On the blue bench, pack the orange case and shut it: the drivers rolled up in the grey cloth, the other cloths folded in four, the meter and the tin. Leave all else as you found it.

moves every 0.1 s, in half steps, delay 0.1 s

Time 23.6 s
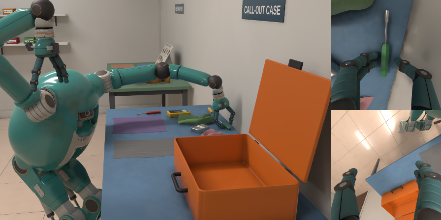C516 R403560547500600500539500592126t500425646i512574647m488574647e340536569 L579649708527596503594473518035t500527645i512474646m488474647e496582738

Lt500495500i500505500m500506500
Lt500495500i500505500m500506500
Lt500495500i500505500m500506500
Lt500495500i500505500m500506500
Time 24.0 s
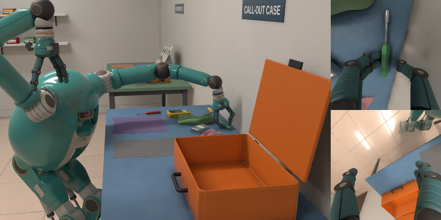C516 R403560547500600500539500592126t500425646i512574647m488574647e340536569 L579649708527596503594473518022t500520645i512480646m488482647e496583738

Lt500495500i500505500m500506500
Lt500498500i500505500m500506500
Lt500501500i500505500m500501499
L500500500t500495498i500502499m500504498
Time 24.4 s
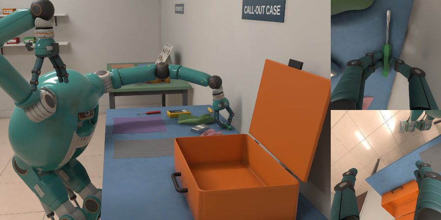C516 R403560547500600500539500592126t500425646i512574647m488574647e340536569 L579649708527596503594473518013t500516646i512485647m488486648e496583738

Lt500489496i500504498m500507497
Lt500484494i500507497m500510497
Li500509496m500510496
Lt500490496i500507497m500509497
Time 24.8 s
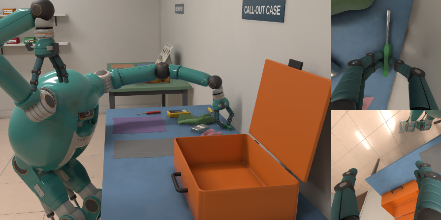C516 R403560547500600500539500592126t500425646i512574647m488574647e340536569 L579649708527596503594473518011t500515645i512486647m488487647e496582738

Lt500495498i500504498m500506498
L498502500i500503499
Lt500495498
hold
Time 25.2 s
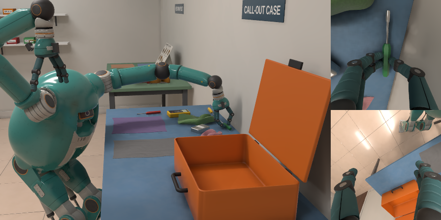C516 R403560547500600500539500592126t500425646i512574647m488574647e340536569 L579649708527596503594473518011t500515645i512486646m488487647e496582739

hold
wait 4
L498496500
L496486500
L494476500
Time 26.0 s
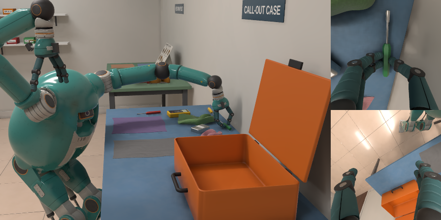C516 R403560547500600500539500592126t500425646i512574647m488574647e340536569 L579649708527596503594473518011t500515645i512486646m488487647e496582739

L492468500
L488462497t500497499i500502499m500502499
L484458497t500501502i500501501m500500501
L488472499t500500502i500502501m500502501
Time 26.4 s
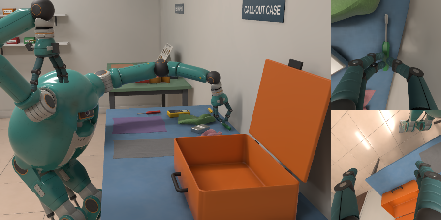C516 R403560547500600500539500592126t500425646i512574647m488574647e340536569 L577642708527596503594472518001t500509643i512489645m488493645e495579741

Lt500499502
Lt500497501i500504501m500503501
L500500500t500496500i500504500
Li500505500
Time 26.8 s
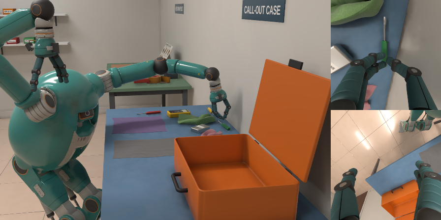C516 R403560547500600500539500592126t500425646i512574647m488574647e340536569 L575639708527596503594473518000t500509645i512491646m488494646e494577742

Lt500496499i500503499m500503499
L502504500t500499499i500499499m500500499
L504508500500498504500t500509500i500490500m500491500
L504510500498498506500t500518500i500483500m500482500
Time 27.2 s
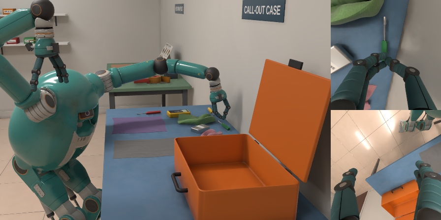C516 R403560547500600500539500592126t500425646i512574647m488574647e340536569 L575639708527596503594473518000t500506645i512495646m488496647e494577742

L506510498498498506500t500519500i500482500m500481500
L506510498500496506500t500513500i500488500
L504510498500496506500
L504512500498498506500
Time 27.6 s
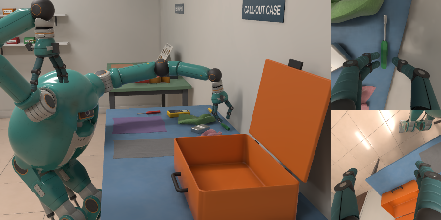C516 R403560547500600500539500592126t500425646i512574647m488574647e340536569 L576641708523597503595477521029t500524645i512478646m488478646e496579738

L506512502498498506500
L506510500500498506500
L506508498500496506500
L506510498500496506500
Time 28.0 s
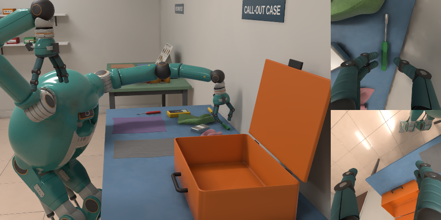C516 R403560547500600500539500592126t500425646i512574647m488574647e340536569 L577643708518598502596482523034t500526645i512476646m488475646e497582733

L506512500500498506500
L504508500500498504500
hold
hold
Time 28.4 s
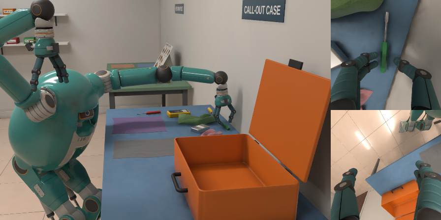C516 R403560547500600500539500592126t500425646i512574647m488574647e340536569 L578645708514599502596486525034t500526645i512476646m488475646e498585727

hold
L500502500
L500506500
L500510502
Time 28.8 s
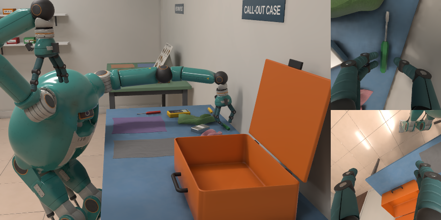C516 R403560547500600500539500592126t500425646i512574647m488574647e340536569 L578645707514599502596486525034t500526645i512476646m488475646e498585727

L500510502
L500508500
L500508498
L502508498
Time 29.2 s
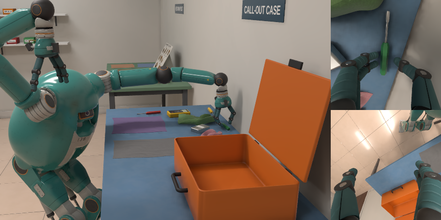C516 R403560547500600500539500592126t500425646i512574647m488574647e340536569 L578647708514599502596486525034t500526645i512476646m488475646e498586727

L502508500
L500508500
L500508500
L500508502
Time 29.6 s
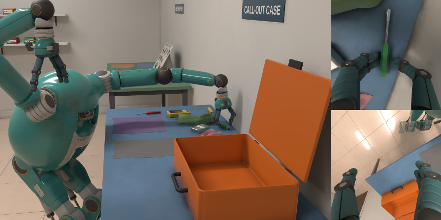C516 R403560547500600500539500592126t500425646i512574647m488574647e340536569 L579649707514599502596486525034t500526645i512476646m488475646e499587727

L500510500
L500500500
Li500499501
hold
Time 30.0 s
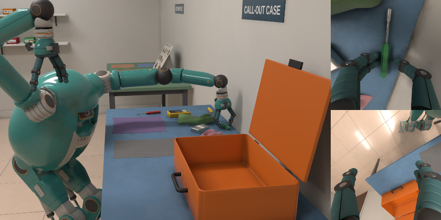C516 R403560547500600500539500592126t500425646i512574647m488574647e340536569 L578650707514599502596486525033t500526645i512476646m488475646e499588727

hold
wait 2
L496502500498502504500i500499500
L492502498498502506500
L492502498500502508500
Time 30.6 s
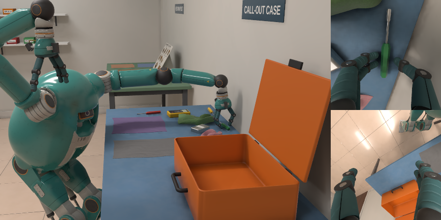C516 R403560547500600500539500592126t500425646i512574647m488574647e340536569 L578650708513599501596487525033t500526645i512476646m488475646e499588726

L490502497500502508500i500498501
L490502497498500506500
L490502497498500506500
L492502498500502508500
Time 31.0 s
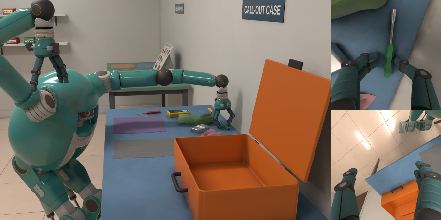C516 R403560547500600500539500592126t500425646i512574647m488574647e340536569 L576650707508600500597492524034t500526645i512475647m488475646e499589724

L492504498500502508500i500499500
L492504498500500508500
L490502499500500508500e497516456
L492502498e498510474
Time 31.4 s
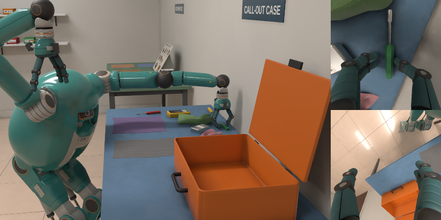C516 R403560547500600500539500592126t500425646i512574647m488574647e340536569 L574650707502600500597498523033t500526645i512476646m488475646e499591717

hold
hold
Lt500498500i500502500m500502500
Lt500495500i500505500m500504500
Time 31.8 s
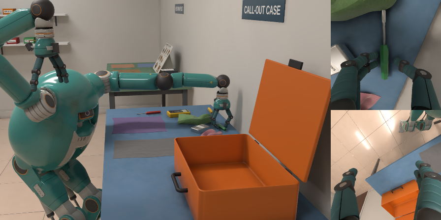C516 R403560547500600500539500592126t500425646i512574647m488574647e340536569 L573650706500600499597500523034t500526645i512475646m488475646e499593714

L500502500
Lt500495500i500505500m500504500
Lt500495500i500505500m500504500
Li500505500m500504500
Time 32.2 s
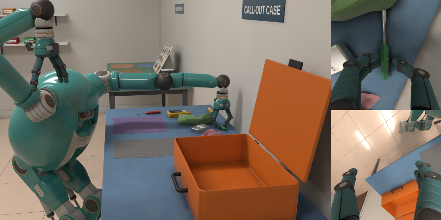C516 R403560547500600500539500592126t500425646i512574647m488574647e340536569 L573650706500600500597500523026t500522645i512479646m488479646e499593714

L500504500t500495500i500505500m500504500
Lt500495500i500505500m500504500
L500502500i500505500m500504500
Lt500501500i500499500m500504500
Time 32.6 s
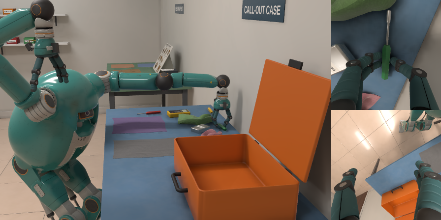C516 R403560547500600500539500592126t500425646i512574647m488574647e340536569 L573650706500600500597500523017t500518646i512484647m488483646e499593714

L500504500t500496498i500503498m500502499
Lt500491496i500507497m500505497
L500502500t500486494i500510496m500508496
Lt500487495
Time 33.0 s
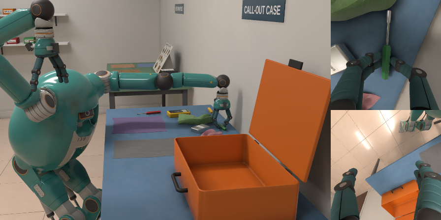C516 R403560547500600500539500592126t500425646i512574647m488574647e340536569 L573650706500600500597500523015t500517645i512485646m488485646e499593714

L500502500
Lm500509497
hold
hold
L500504500
hold
L500502500
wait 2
L500496498e499492510
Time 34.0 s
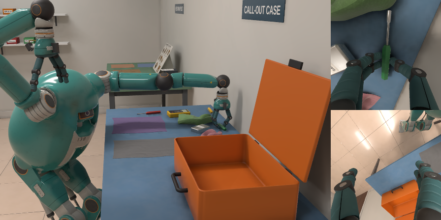C516 R403560547500600500539500592126t500425646i512574647m488574647e340536569 L573650706500600500597500523014t500516645i512485646m488485646e499593714

L498492496e501488520
L498488496e499486518
L498486496e499486518
L494476492500500496500e501472550
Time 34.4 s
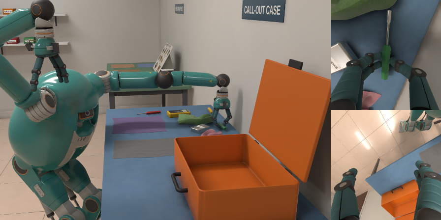C516 R403560547500600500539500592126t500425646i512574647m488574647e340536569 L573649706500600500597500523014t500516645i512485646m488485646e499591716

L491468487500502494500e494460566
L489462487500502492500
L483468487502500494500
L487462485500500492500
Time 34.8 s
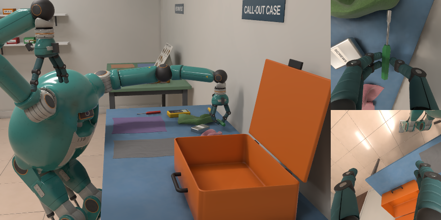C516 R403560547500600500539500592126t500425646i512574647m488574647e340536569 L571642703504600501597496522014t500516645i512485646m488485646e498584727

L485466487500502492500
L477470481
L468472472500502500500
L464472468
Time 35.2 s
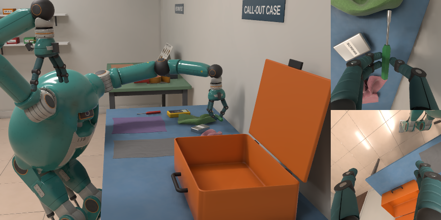C516 R403560547500600500539500592126t500425646i512574647m488574647e340536569 L566635699509600501597491521014t500516645i512485646m488485646e496577735

L462474470
L462474468500502500500
L460476468
L450484461500502502500
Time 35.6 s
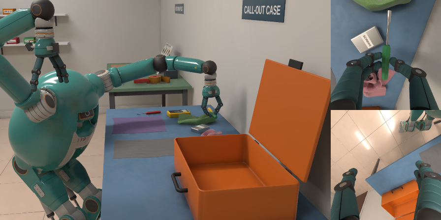C516 R403560547500600500539500592126t500425646i512574647m488574647e340536569 L558629692509600501598491520014t500516645i512485646m488485646e494572738

L440496458500502504500
L435500456
L433500456498502504500
L433500456
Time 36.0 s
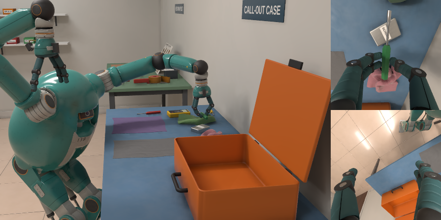C516 R403560547500600500539500592126t500425646i512574647m488574647e340536569 L544628683508600501598492519014t500516645i512485646m488485646e493570740

L433502456500502504500
L433502454500502504500
L433502454500502504500
L433500454500502504500e499486486
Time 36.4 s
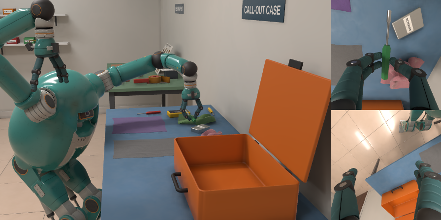C516 R403560547500600500539500592126t500425646i512574647m488574647e340536569 L529629673505600500598495518014t500516645i512485646m488485646e493568740

L433500456500504504500
L435502456
L435502454500502504500
L433500454
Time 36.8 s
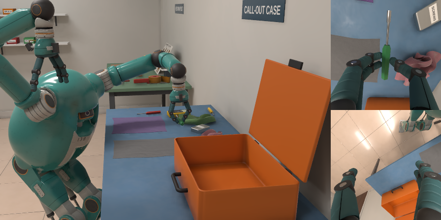C516 R403560547500600500539500592126t500425646i512574647m488574647e340536569 L514629663503600501599497516014t500516645i512485646m488485646e493566736

L433502456500502502500
L433502456498502504500
L433500456498502504500
L433500456500502504500e499488456
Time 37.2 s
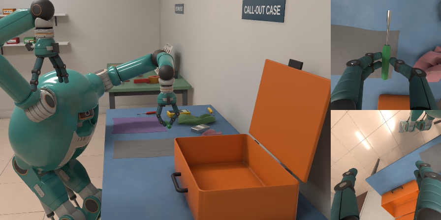C516 R403560547500600500539500592126t500425646i512574647m488574647e340536569 L499629653501600500599499515014t500516645i512485646m488485646e494565729

L435502456e497486454
L438510462500502502500
L442516470
L443518475
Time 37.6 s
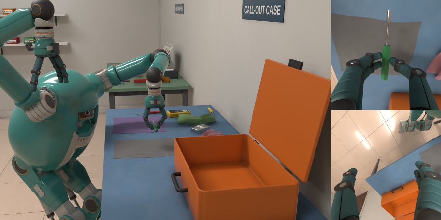C516 R403560547500600500539500592126t500425646i512574647m488574647e340536569 L485631644500600500599500513014t500516645i512485646m488485646e493563719

L444518473
L442518472
L447518475
L467510484
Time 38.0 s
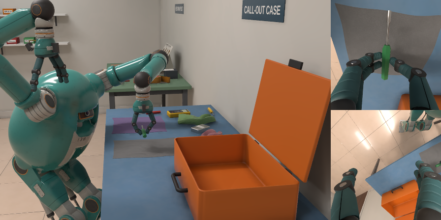C516 R403560547500600500539500592126t500425646i512574647m488574647e340536569 L473635639500600500599500513014t500516645i512485646m488485646e493563711

hold
hold
hold
hold
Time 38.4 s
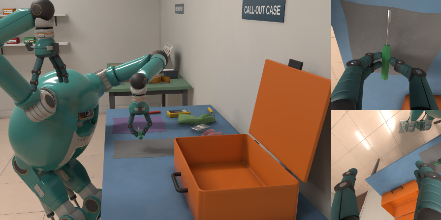C516 R403560547500600500539500592126t500425646i512574647m488574647e340536569 L470635637500600500599500513014t500516645i512485646m488485646e492563707

L498514500
L496530500
L496536500
L496532500
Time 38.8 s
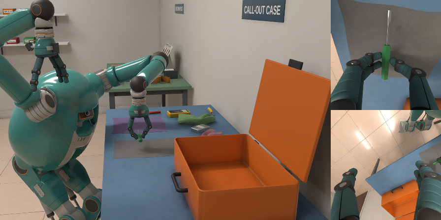C516 R403560547500600500539500592126t500425646i512574647m488574647e340536569 L469640637500600500599500513014t500516645i512485646m488485646e493565707

L494532500
L494530500500500498500e500504492
L498518500
hold
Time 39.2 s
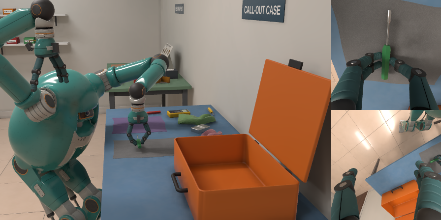C516 R403560547500600500539500592126t500425646i512574647m488574647e340536569 L468646637500600500599500513014t500516645i512485646m488485646e493567705

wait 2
L500502500
L500506500
L498508500
L498508500
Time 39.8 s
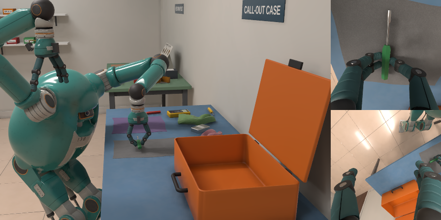C516 R403560547500600500539500592126t500425646i512574647m488574647e340536569 L468647637500600500599500513014t500516645i512485646m488485646e493568704

L500508500
L500508500
L500508498
L500508498
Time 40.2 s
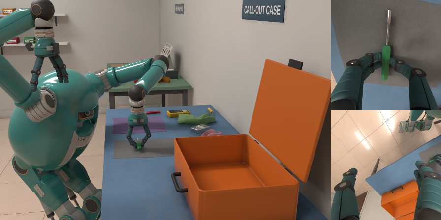C516 R403560547500600500539500592126t500425646i512574647m488574647e340536569 L468649637500600500599500513014t500516645i512485646m488485646e494569704

L500508500
L500508500
L500508500
L500508500
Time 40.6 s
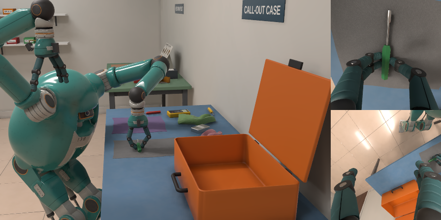C516 R403560547500600500539500592126t500425646i512574647m488574647e340536569 L468651637500600500599500513014t500516645i512485646m488485646e494570703

L500500500
hold
hold
hold
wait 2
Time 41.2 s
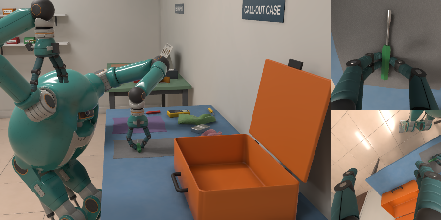C516 R403560547500600500539500592126t500425646i512574647m488574647e340536569 L468651637500600500599500513014t500516645i512485646m488485646e494570703

Lt500489496m500508497
Lt500496498i500502499m500502499
Lt500505500i500494500m500494500
Lt500510501i500490501m500490501
Lt500510501i500490501m500490501
L500498500i500491501m500493501
Li500493501
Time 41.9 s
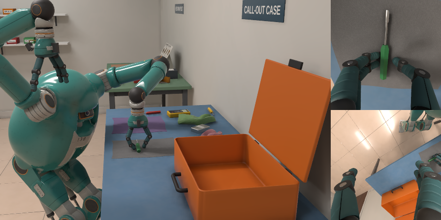C516 R403560547500600500539500592126t500425646i512574647m488574647e340536569 L468651637500600500599500513031t500525645i512477646m488477646e494570703

Lt500501500i500496500
Li500501500m500501500
Li500501500m500501500
Li500502500
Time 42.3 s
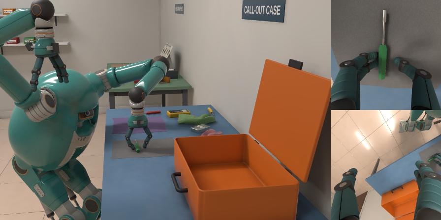C516 R403560547500600500539500592126t500425646i512574647m488574647e340536569 L468650637500600500599500513035t500527645i512473647m488475647e494570704

L500498500
hold
hold
hold
L500488502
